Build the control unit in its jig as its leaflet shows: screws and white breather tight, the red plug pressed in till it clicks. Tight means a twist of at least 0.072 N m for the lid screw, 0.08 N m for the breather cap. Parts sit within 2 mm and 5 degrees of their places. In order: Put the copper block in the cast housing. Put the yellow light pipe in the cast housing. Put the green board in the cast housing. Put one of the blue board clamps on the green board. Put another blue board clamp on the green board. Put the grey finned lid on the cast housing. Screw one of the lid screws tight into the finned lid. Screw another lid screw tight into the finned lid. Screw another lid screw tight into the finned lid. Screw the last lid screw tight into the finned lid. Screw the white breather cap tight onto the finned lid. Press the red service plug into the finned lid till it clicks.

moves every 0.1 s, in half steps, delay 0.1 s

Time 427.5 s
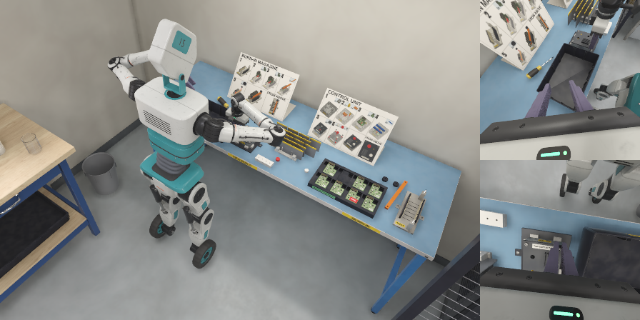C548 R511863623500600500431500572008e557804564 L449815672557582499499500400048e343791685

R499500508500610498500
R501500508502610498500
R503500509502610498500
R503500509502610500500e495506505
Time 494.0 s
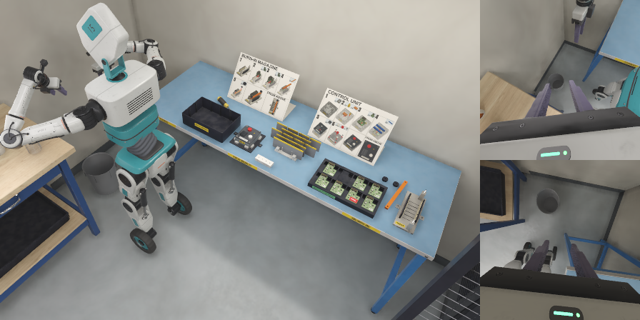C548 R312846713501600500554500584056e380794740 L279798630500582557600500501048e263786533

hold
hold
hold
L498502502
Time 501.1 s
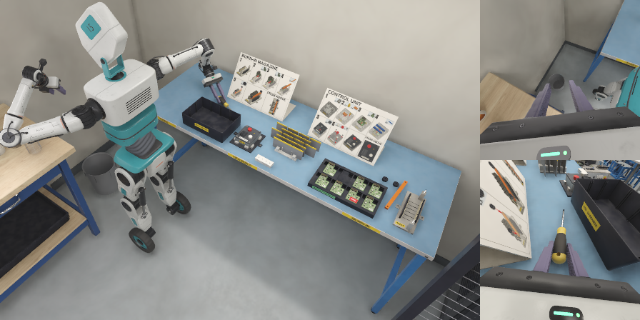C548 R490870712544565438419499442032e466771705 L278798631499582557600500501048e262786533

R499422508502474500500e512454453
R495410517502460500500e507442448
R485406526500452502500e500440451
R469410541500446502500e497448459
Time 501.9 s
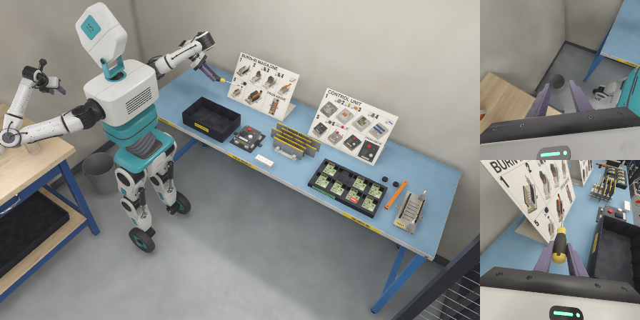C548 R477836728571568481474501404032e467751688 L278798631499582557600500501048e262786533

R416472585499440504500e491502527
R412482584499442504500e490508535
R410490586499442504500e492510535
R406494583499440504500e494516534
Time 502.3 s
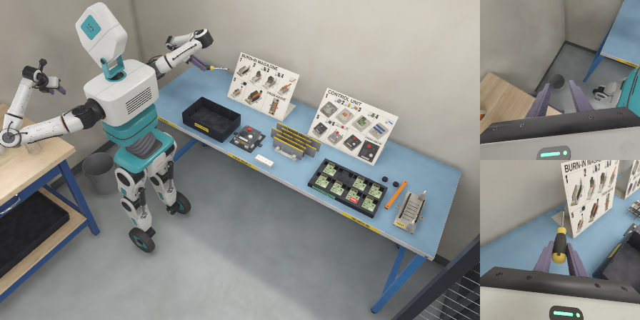C548 R459830747570570513519500402032e465751693 L278798631499582557600500501048e262786533

R401496578499440504500e495514532
R397496569499440506500e489512531
R390496560497440506500e491514529
R386496549497440504500e491518531
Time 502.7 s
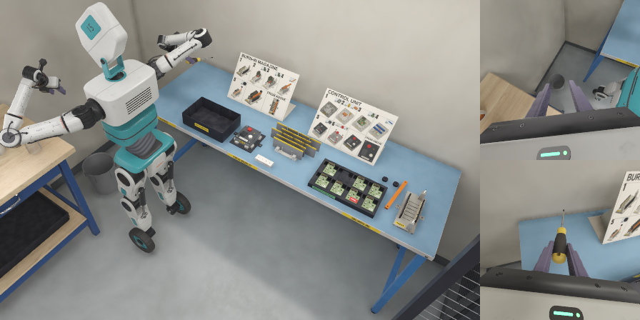C548 R436829763554573542561500421032e463754701 L278798631499582557600500501048e262786533

R382496536499440504500e489520529
R378494524497440504500
R376494513497440504500
R374496501498442502500
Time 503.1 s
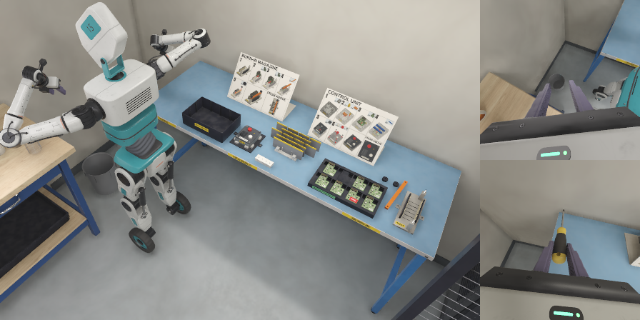C548 R410828770529575559590500456032e460758708 L278798631499582557600500501048e262786533

R376494491498442502500
R377494481496440501500
R379496471496440501500
R381496463496440501500
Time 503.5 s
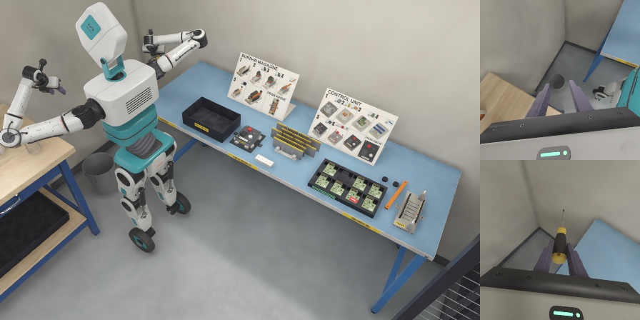C548 R382827767500577564600500500032e457763715 L278798631499582557600500501048e262786533

R384496458496440499500
R385496452496440499500
R388496446496442499500
R390494442496442499500
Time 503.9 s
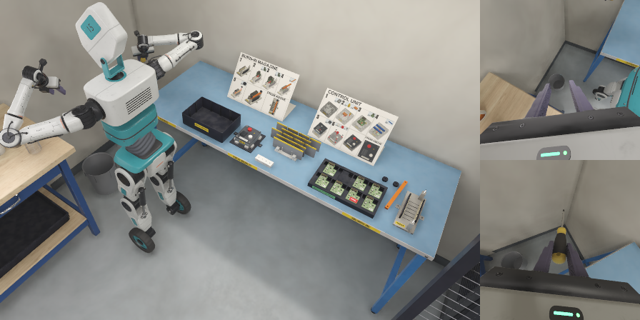C548 R356826757473579555589500545032e451770724 L278798631499582557600500501048e262786533

R391496438496440499500
R393496439498440500500
R396496441498442498500
R413496450498452498500
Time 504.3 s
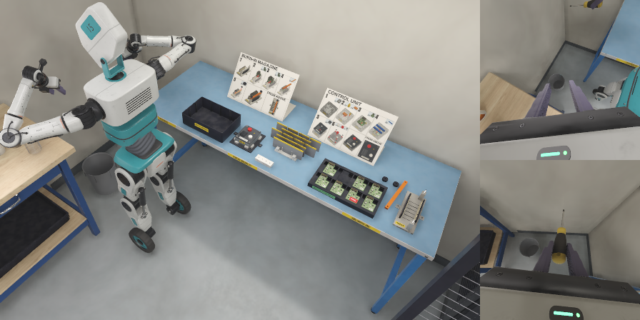C548 R332825744453581535560500580032e438783734 L278798631499582557600500501048e262786533

R437496463498466500500
R467496480500482500500e476510510
Re495496503
hold
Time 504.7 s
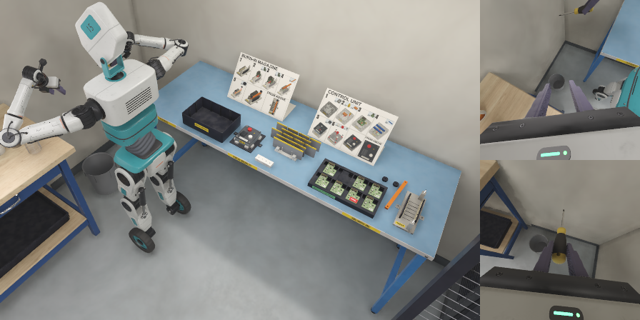C548 R321824737448582524541500591032e425792739 L278798631499582557600500501048e262786533

hold
B499500500
B496500497
B490500492
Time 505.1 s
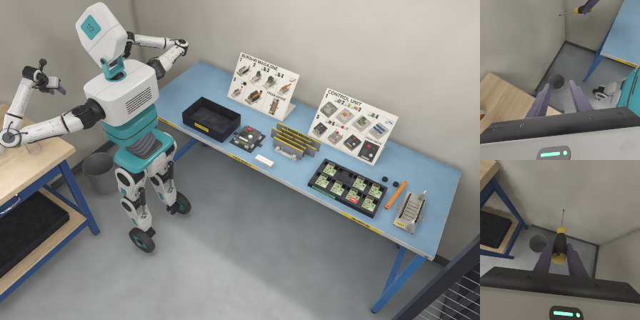C548 R321825737448582524542500591032e426792739 L278798631499582557600500501048e262786533

B483500486
R502498498 B476500480
B470501475
R502498498 B464501470
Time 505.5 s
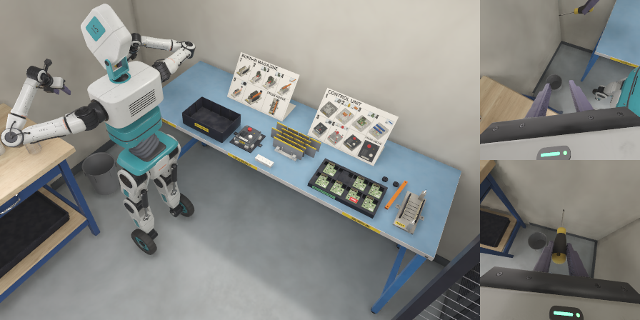C548 R337825734450582527547500588032e442792730 L288798631503582557600500495048e266786534

B458501465
L502498500 B452502460
B447503456
R502498498 B443503452
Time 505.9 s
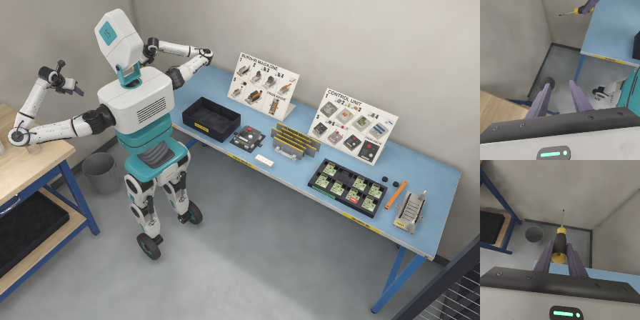C548 R364825727453582532556500583032e464792715 L305798629509582556599500485048e271786535

L500500498 B439503449
R502500500 B436503446
B434503444
B432503443
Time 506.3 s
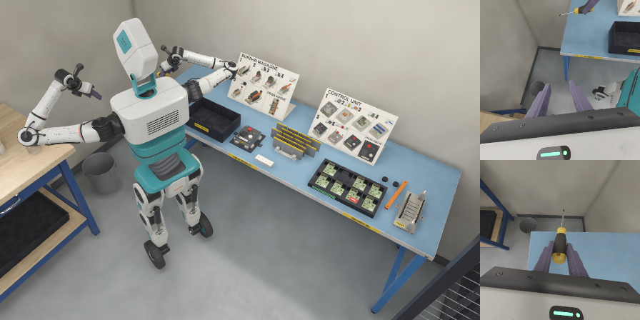C548 R405825710458582539569500573032e500791683 L330798623518582554595500469048e282786536

B430504442
B429504441
B429504441
L500500500 B430504441
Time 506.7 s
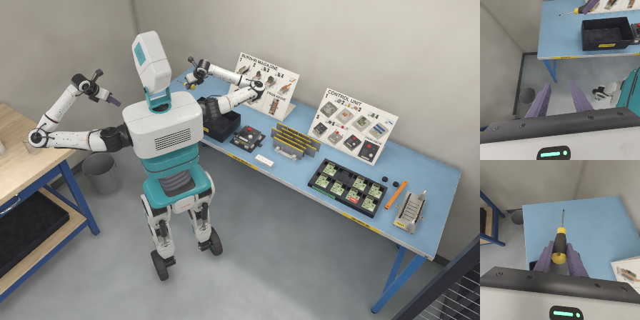C548 R447825683466582546581500559032e535791639 L357798611527582550588500452048e294786534

B432504442
B434503444
B436503447
B439503450
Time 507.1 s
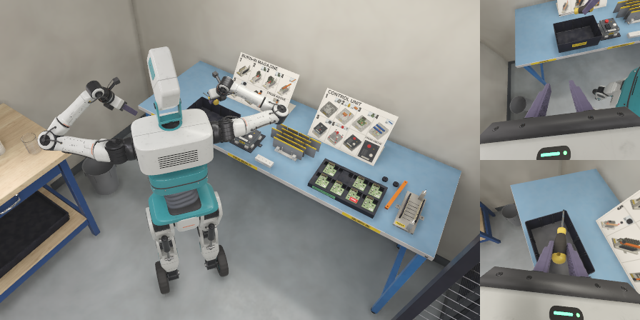C548 R482825650475582551590500544032e562791591 L381798595536582545578500438048e305786531

L498500500 B443503453
B448502456
B453501460
B459501465
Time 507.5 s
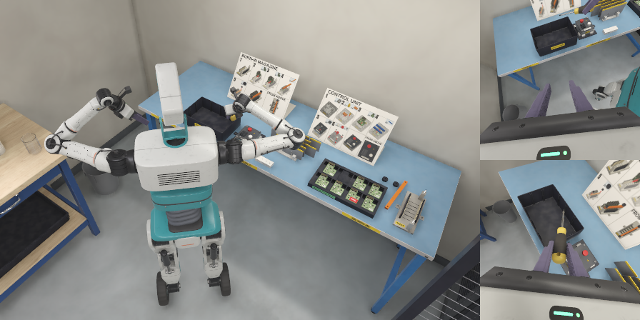C548 R506824619482582555595500531032e577791547 L398797579542582539568500427048e314786526

R498500502 B464501470
B470501475
B477501481
L498500502 B484500486
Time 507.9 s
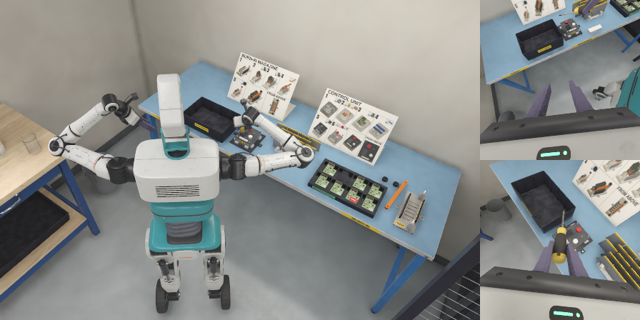C548 R518824598487582556597500522032e583791519 L407797568545582536562500421048e320786522

B491500492
R500500502
hold
hold
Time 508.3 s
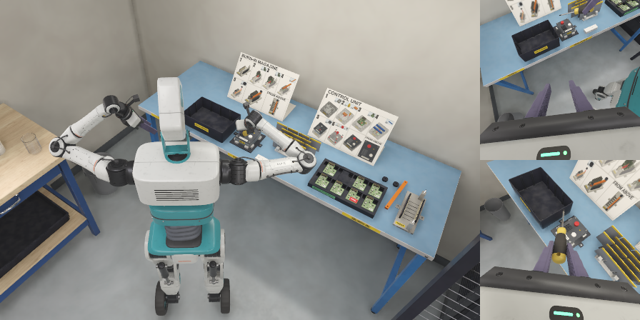C548 R520824594488582556598500520032e584791510 L409797565546582535560500420048e321786521

R500500500
L500500498
hold
hold
R496488501494482499500
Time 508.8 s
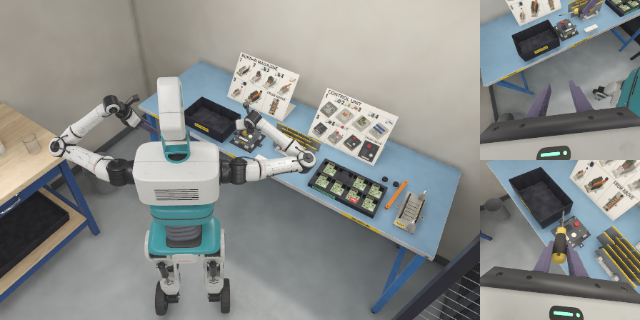C548 R520824594488582556598500520032e584792511 L409798565546582535560500420048e321786521

R493478505487464496500
R491474517481450491500
R487476526480440488500
R484482534478434486500
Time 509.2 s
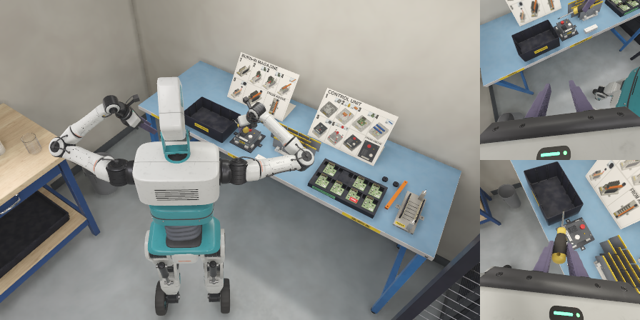C548 R519821595479587544590500543032e582793517 L409798565546582535560500420048e321786521

R483488538481432480500
R485492540486432477500e438474591
R489494543488430476500e442444575
R494496544490430474500e444428565
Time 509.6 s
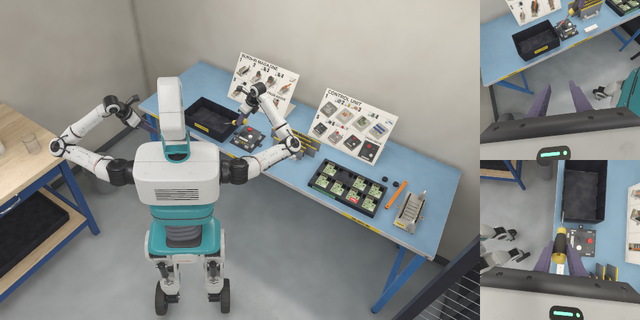C548 R516818603475595516556501583032e569792539 L409798565546582535560500420048e321786521

R500496545495432473500e444418551
R508496548499432471500e442422543
R517494552501430472500e442432533
R532494552505428470500e452448522
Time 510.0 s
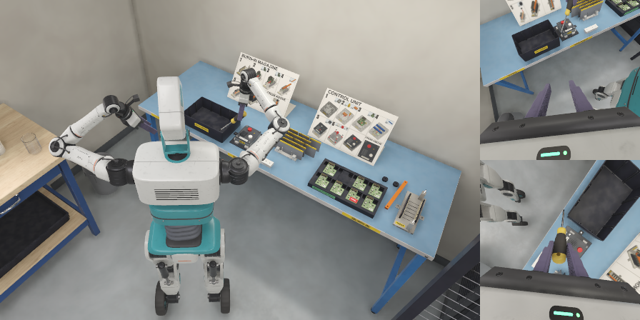C548 R515817613491600500506501600032e555775551 L409798565546582535560500420048e321786521

R542492552511424471500
R553494546515420470500
R562494539519416471500
R565494534525414474500
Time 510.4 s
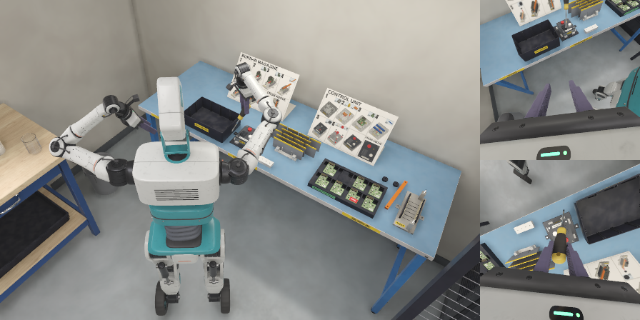C548 R525815625514598510443500582032e551767553 L409798565546582535560500420048e321786521

R564494529526416478500
R559498524527418484500
R551502523528420489500
R543510520528426493500
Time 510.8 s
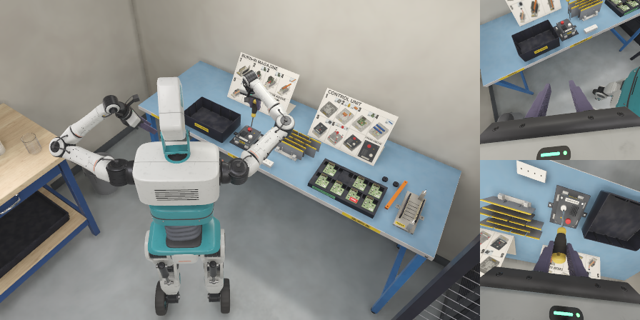C548 R538814631515592536408499539032e564770543 L409798565546582535560500420048e321786521

R534518516525432498500
R519520509522446500500
R507518505516462501500
R500512502508478501500
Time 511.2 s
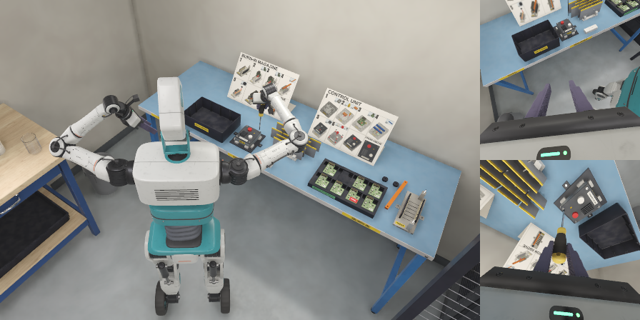C548 R545818634492581558401500486032e578779526 L409798565546582535560500420048e321786521

hold
R500500500
hold
R500500500
R500510502500500498500
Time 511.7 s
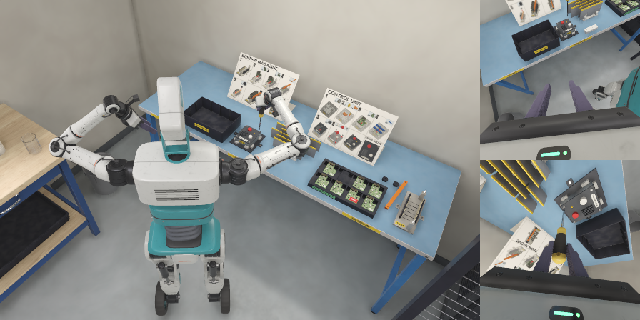C548 R545819634487580558402500479032e578780525 L409798565546582535560500420048e321786521

R499520504
R499520504
R500512500
R500508500
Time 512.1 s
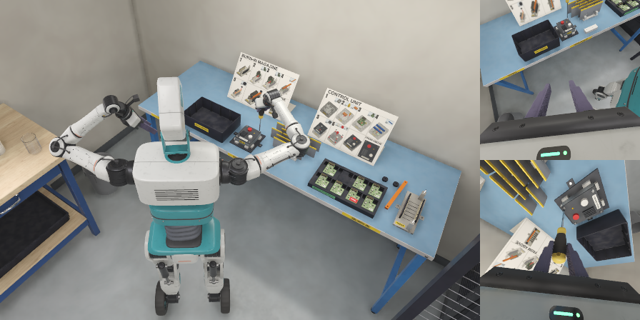C548 R545822635488580559402501479032e578780526 L409798565546582535560500420048e321786521

R500508500
R500508500
R500510500
hold
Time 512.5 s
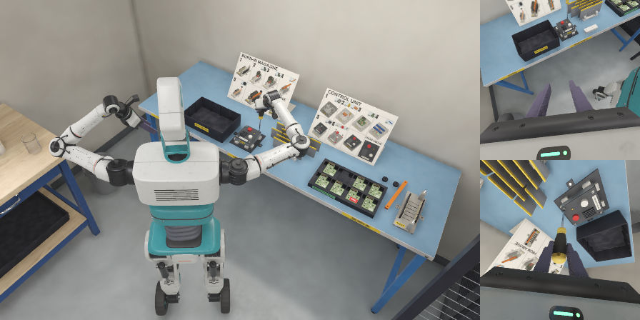C548 R545823635488580558402500479032e578781526 L409797565546582535560500420048e321786521

hold
R502508502500508500500
R502508502500518500500
R502506502500526500500
R502506500502532500500
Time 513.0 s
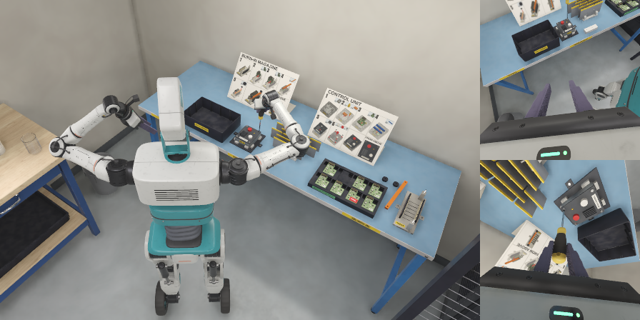C548 R545823635492580559401500486032e578781526 L409798565546582535560500420048e321786521

R502506500502534500500
R504506503500532500500
R504506503500532500500
R502506500500534500500
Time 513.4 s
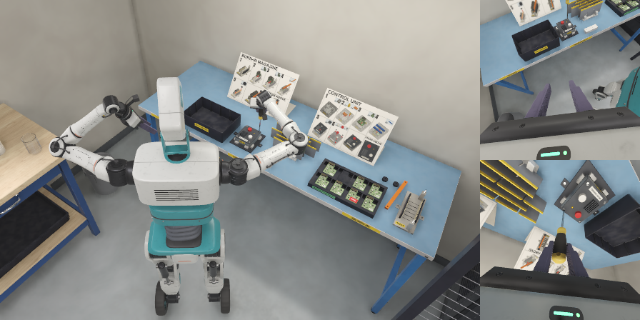C548 R545824635506580559401500510032e576780529 L409798565546582535560500420048e321786521

R502506500502534500500
R502504500502534500500
R502504500500534500500
R502504500500532500500
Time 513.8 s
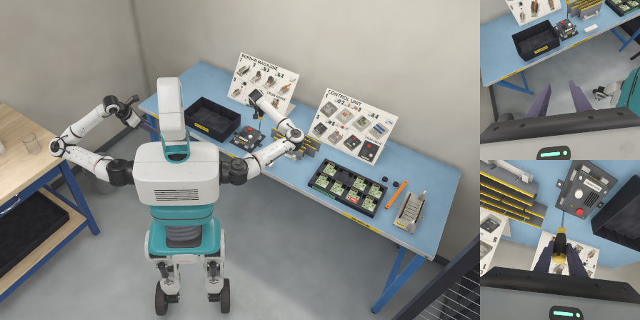C548 R546824635521580556406500535032e572779535 L409798565546582535560500420048e321786521

R502504500500528500500
R504504501500524500500
hold
R502504500502506500500
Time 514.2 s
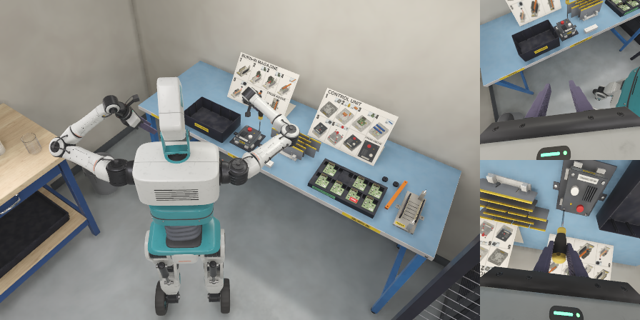C548 R546824635532580551415501553032e568779540 L409798565546582535560500420048e321786521

hold
hold
R502504500500490500500
R502502502500482500500
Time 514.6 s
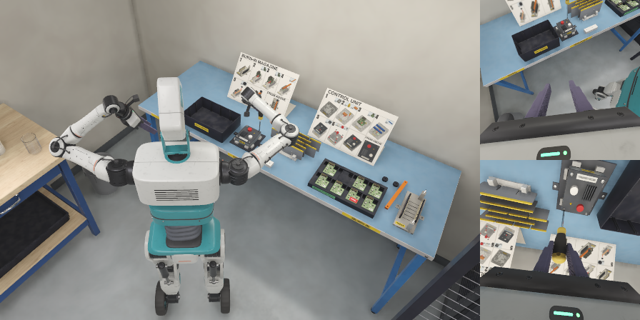C548 R546824635533580550416501554032e568779541 L409797565546582535560500420048e321786521

R502500500500486500500
R502496500500494500500
R500492500
R500488500
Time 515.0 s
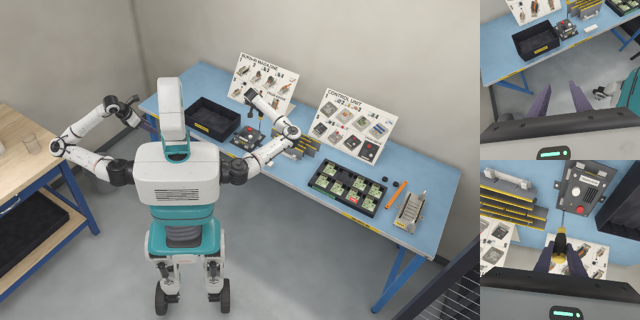C548 R546823635528580553411500546032e570779538 L409798565546582535560500420048e321786521

R500482500
R498478498500498500500
R485480479500490500500
R469482456500482500500
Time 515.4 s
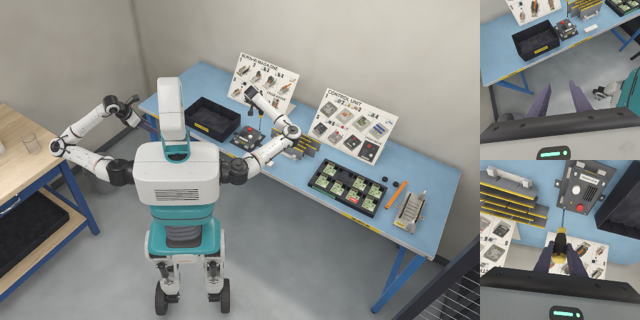C548 R546820635528580553411501545032e570778538 L409798565546582535560500420048e321786521

R451488431500470500500
R440496414500462500500
R447502422498466502500
R461504443498476502500
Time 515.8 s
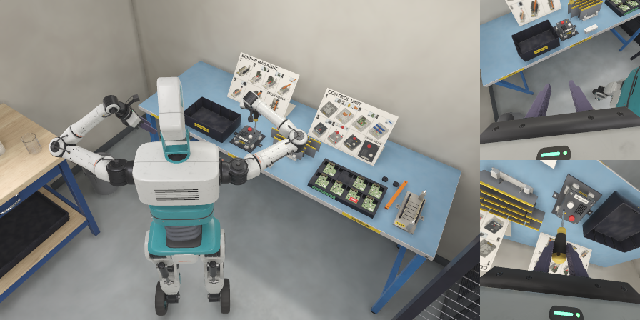C548 R536818621516579559403501525032e577778528 L409798565546582535560500420048e321786521

R478510472498488500500
R493514493498496500500
R498510500
hold
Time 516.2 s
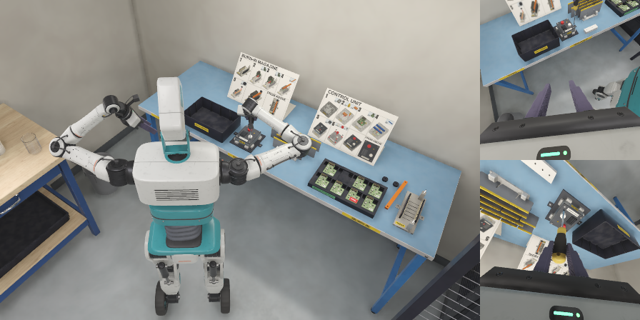C548 R530819613509580559401501514032e579779524 L409798565546582535560500420048e321786521

hold
R501506496
R501512494502500502500
R501514496
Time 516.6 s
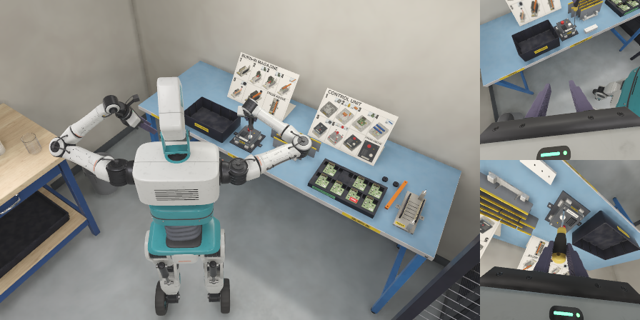C548 R530821612509580559401500514032e579779523 L409798565546582535560500420048e321786521

R500512498
R500510500
R500508500
R500508500
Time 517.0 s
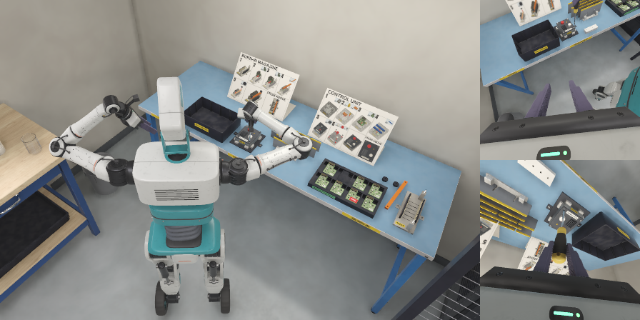C548 R531823612508580560401500514032e580780522 L409798565546582535560500420048e321786521

R500510500
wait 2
R500502502
R500494502
R502490502
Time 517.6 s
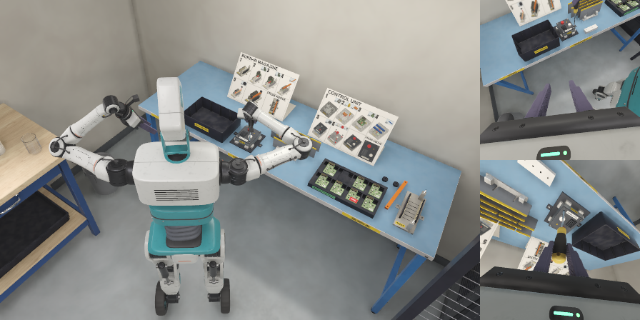C548 R531823612508580560401500514032e580780522 L409798565546582535560500420048e321786521

R502490502
R500500502
R500506502
R500510500e500496498
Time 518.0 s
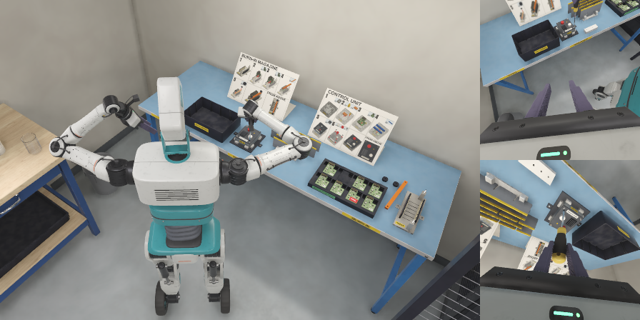C548 R531822613508580559401500514032e580780522 L409798565546582535560500420048e321786521

R500508498
R500506500
R500508500
hold
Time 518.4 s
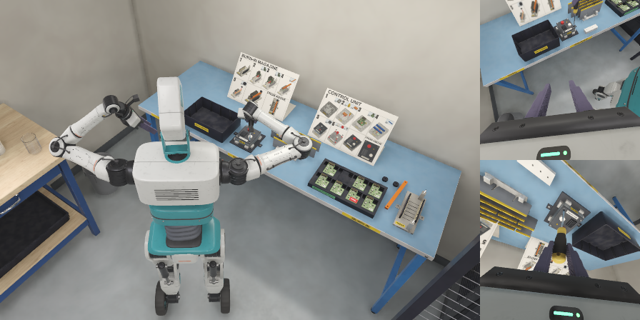C548 R531823613508580560401499514032e580780522 L409798565546582535560500420048e321786521

hold
R500506500498508500500
R502506500498516500500
R502506498498524500500
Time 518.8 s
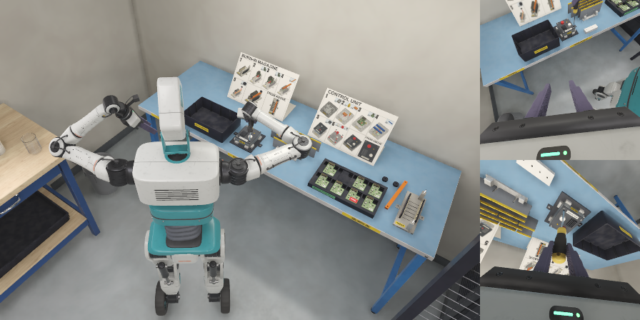C548 R531823613511580560402500518032e580780523 L409798565546582535560500420048e321786521

R502506498498532500500
R502506498498534500500
R502506498498534500500
R504506499498534500500
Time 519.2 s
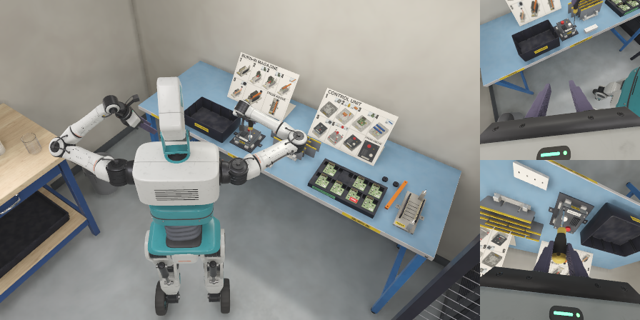C548 R531824613524580555408500540032e576779530 L409798565546582535560500420048e321786521

R503506496498532500500
R503504496500532500500
R503504496500534500500
R504504499498534502500
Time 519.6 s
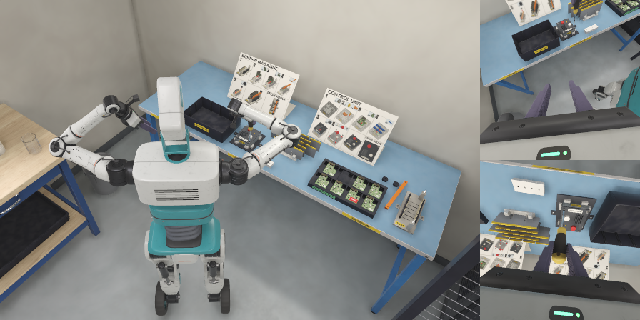C548 R531824612537580548421499562032e570778538 L409798565546582535560500420048e321786521

R502504498498534502500
R503506496498530500500e473490526
R503504496498522500500
R502506498498514500500
